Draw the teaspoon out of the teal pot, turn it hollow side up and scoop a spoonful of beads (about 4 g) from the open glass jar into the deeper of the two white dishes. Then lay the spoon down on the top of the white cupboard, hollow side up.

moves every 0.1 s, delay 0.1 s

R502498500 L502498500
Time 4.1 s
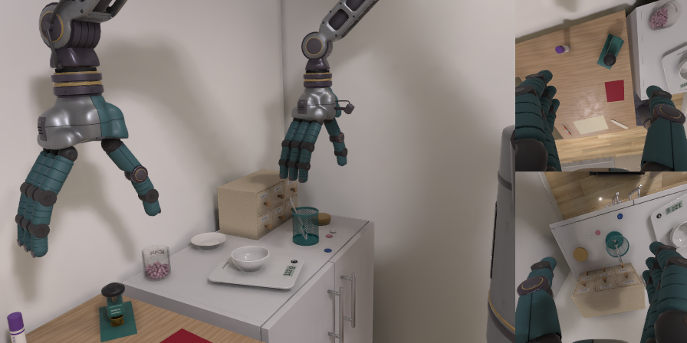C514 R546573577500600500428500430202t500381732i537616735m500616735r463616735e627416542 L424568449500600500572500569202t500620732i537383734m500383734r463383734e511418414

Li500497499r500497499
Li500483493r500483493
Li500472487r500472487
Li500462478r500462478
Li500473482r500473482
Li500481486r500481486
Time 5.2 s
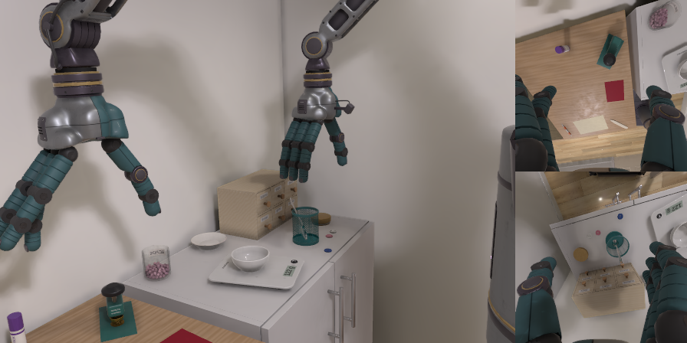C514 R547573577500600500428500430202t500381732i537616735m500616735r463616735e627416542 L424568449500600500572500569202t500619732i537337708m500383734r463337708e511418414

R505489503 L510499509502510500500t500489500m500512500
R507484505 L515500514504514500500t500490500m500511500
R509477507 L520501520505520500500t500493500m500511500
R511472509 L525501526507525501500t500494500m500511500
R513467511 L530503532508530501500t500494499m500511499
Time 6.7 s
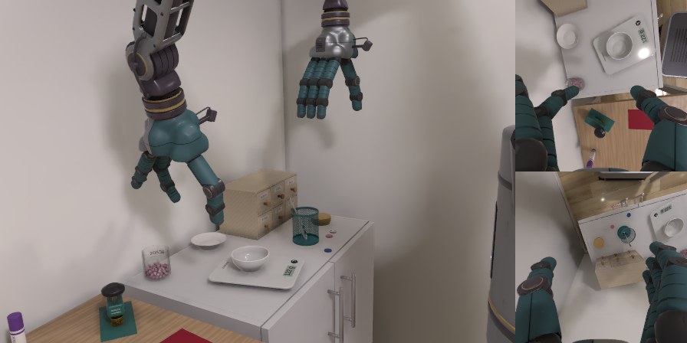C514 R562529593499600500428500430202t500381732i537616735m500616735r463616735e649399536 L464575497510593535569519430114t500581732i537338708m500438734r463338708e507420398

R509476508 L535506538515533512500t500490500m500512500
R507483505 L535506538515532513500t500490500m500512500
R505489503 L535507538515532513500t500489500m500512500
R504493502 L535506539516531515500t500488500m500512500
L535507538516530516500t500488500m500512500
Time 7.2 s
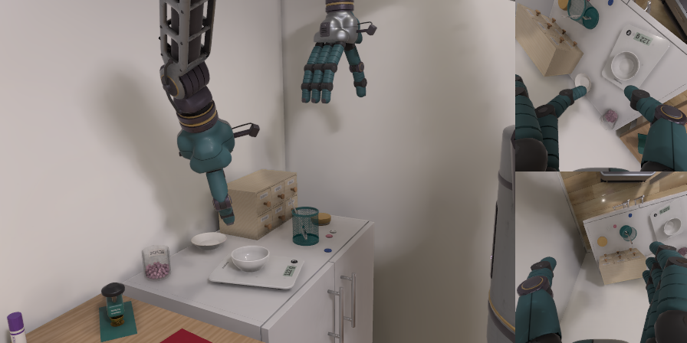C514 R566520596500600500428500430202t500381732i537616735m500616735r463616735e653397535 L481579518514586550510549413081t500566732i537338708m500456734r463338708e500431393

L535506538517530517500t500488500m500512500
R501499499 L535506538517529518500t500488500m500512500
L535507538517528519500t500488500m500510500
L535507538517527520500t500488500m500505500
L535507538518527521500t500488500m500503500
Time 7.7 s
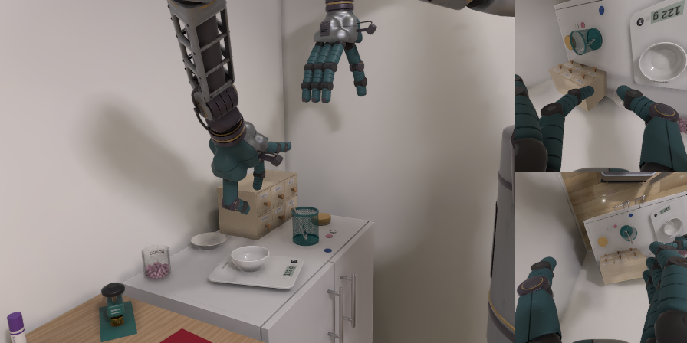C514 R566520596500600500428500430202t500381732i537616735m500616735r463616735e653397535 L499582539518576563449562440048t500549732i537338708m500473735r463338708e493449393

L535507538518526522500t500487500
L534507536517524521500t500487500
L532505534516521519500t500487500
L526505528514517517500t500498499i500499499m500505499r500499499
L521504522512513514500t500493497i500503502m500515495r500503502
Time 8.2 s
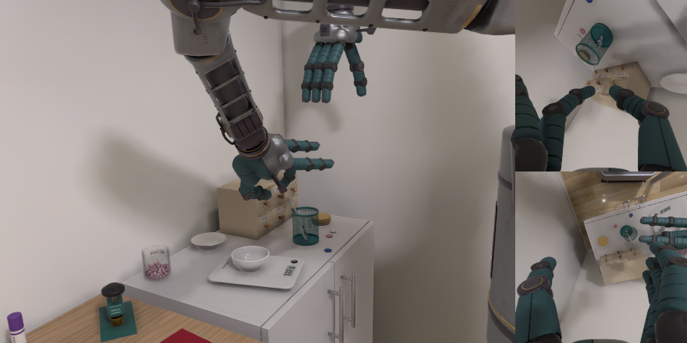C514 R566520596500600500428500430202t500381732i537616735m500616735r463616735e653396535 L515585558523564573411545488028t500531732i537338708m500475735r463338708e489468399

L515503516509510510500t500499500i500498498m500501500r500498498
L511502510506507507500t500493499i500499499m500505498r500499499
L506501506504503504500t500501502i500493494m500491503r500493494
Lt500501500m500497501
Lt500500501i500494495m500494502r500494495
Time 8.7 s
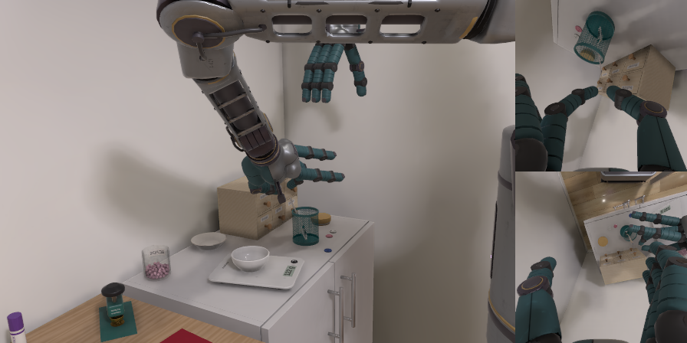C514 R566520596500600500428500430202t500381732i537616735m500616735r463616735e653396535 L520587565524559577405531506020t500528731i537340710m500480733r463340710e488476403

Li500498498r500498498
Li500499499r500499499
hold
L501498499i500497497r500497497
R501497498 L502497499
hold
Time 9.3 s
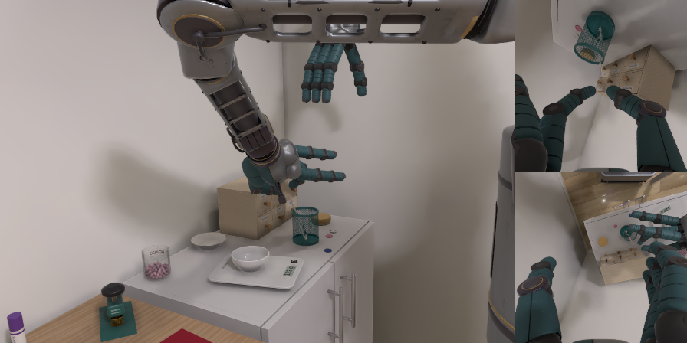C514 R566520596500600500428500430202t500381732i537616735m500616735r463616735e653397535 L520587565524559577405531505023t500527732i537338709m500476734r463338709e488476403

hold
R501498499 L501498499i500496496r500496496
hold
L501499499
L502502501
L503506503499501500500
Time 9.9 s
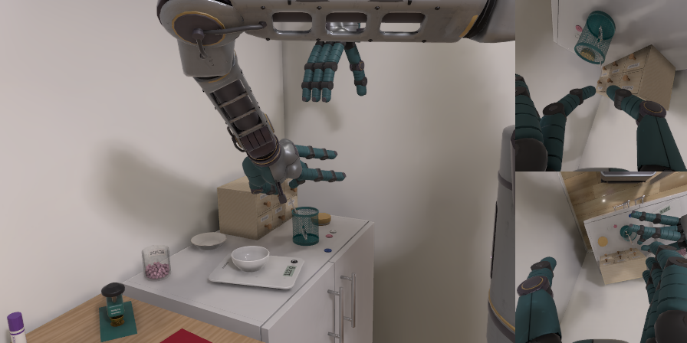C514 R566519596500600500428500430202t500381732i537616735m500616735r463616735e653396534 L521586565524559577405531505023t500527732i537339709m500476735r463339709e488475404

L506512506
L508517508499500500500
L510519509499499500500
L508518509498499500500
L507515507
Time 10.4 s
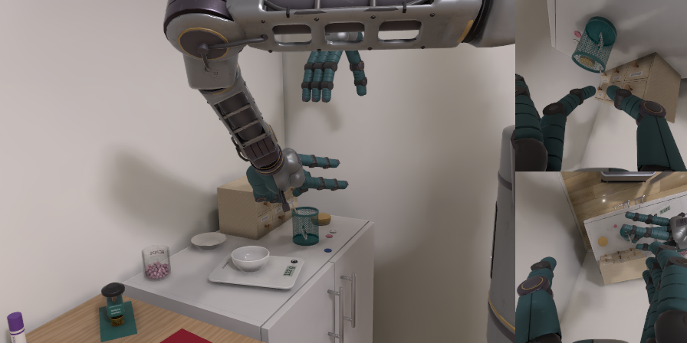C514 R566520596500600500428500430202t500381732i537616735m500616735r463616735e653396534 L524595569525560576405532505023t500527732i537339709m500476735r463339709e489480410

L505512505
L503506503
L502503501
hold
hold
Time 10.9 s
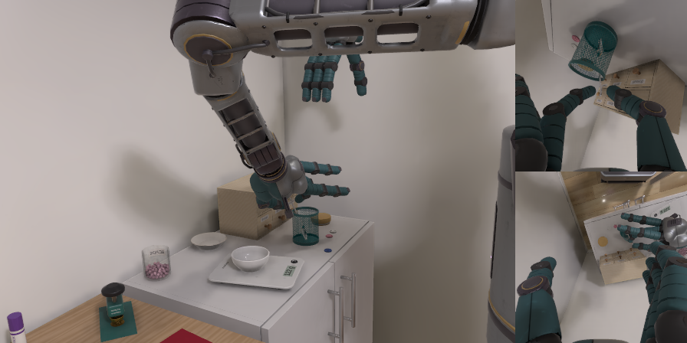C514 R566519596500600500428500430202t500381732i537616735m500616735r463616735e653396534 L525600572524561576405532505023t500527732i537339709m500476735r463339710e490482415

hold
L502498500
Li500497497m500501500r500497497
Lt500495500m500505500
L502498499
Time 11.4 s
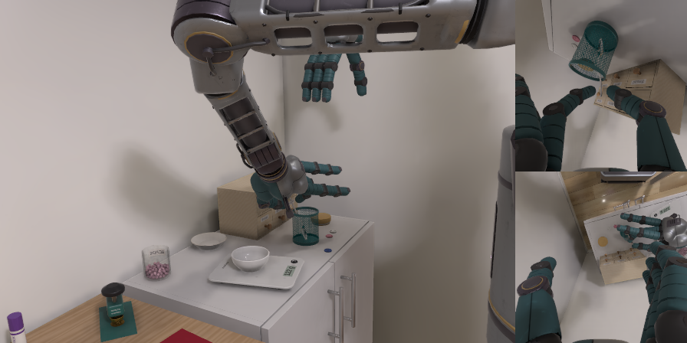C514 R566519596500600500428500430202t500381732i537616735m500616735r463616735e653396534 L526600572524561576405532505023t500527732i537339710m500476735r463340710e490481416

Lt500495500m500505500
Lt500495500m500505500
L501499500t500495500m500505500
Lt500495500m500505500
Lt500495500m500505500
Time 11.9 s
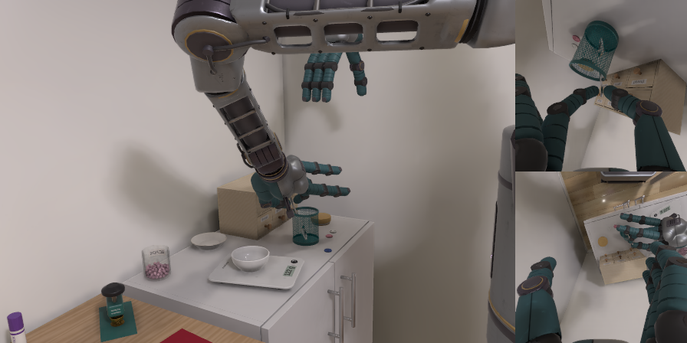C514 R566519596500600500428500430202t500381732i537616735m500616735r463616735e653396534 L526600572524561576405532505007t500519732i537340711m500484735r463340711e490481417

Lt500495500m500505500
Lt500495500m500505500
Lt500499500m500502500
L501498499t500498498i500497498m500505497r500497498
Lt500497498i500503503m500508496r500503503
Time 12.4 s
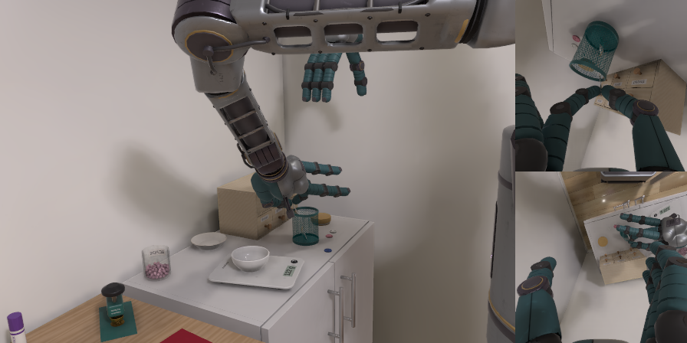C514 R566519596500600500428500430202t500381732i537616735m500616735r463616735e653396534 L526600572524561575405532505000t500515732i537340711m500487736r463340711e490481417

Li500508506r500508506
Lt500495498i500510508r500510508
Li500510508r500510508
L501497499t500490496i500510507m500514494r500510507
L501495499t500485494i500507505m500523490r500507505
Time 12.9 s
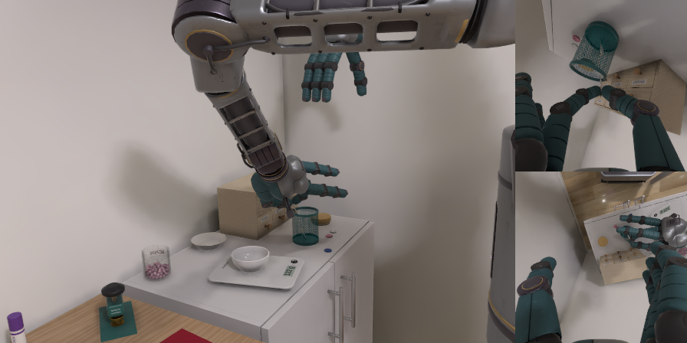C514 R566519596500600500428500430202t500381732i537616735m500616735r463616735e653396534 L526600572524561575405532505000t500515731i537350718m500488734r463350718e490481417

L501490498t500483493m500526488
L501485498500501500500i500507504r500506504
L501476498m500526487r500507504
L502469498i500507504
L503460498i500508504r500505503
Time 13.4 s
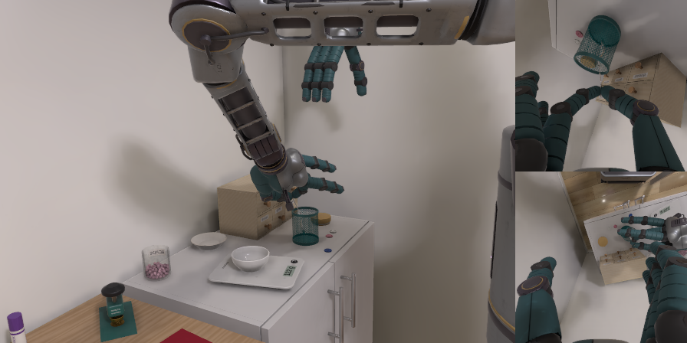C514 R566520596500600500428500430202t500381732i537616735m500616735r463616735e653396534 L526593571525561575405532505000t500514731i537361726m500489734r463361726e490477415

L503457497i500507504r500506503
L499458494501499499500i500507503r500506503
L495464491502496498500i500506503
L487475485504493497500r500504502
L482485480506490496500i500505502r500504502
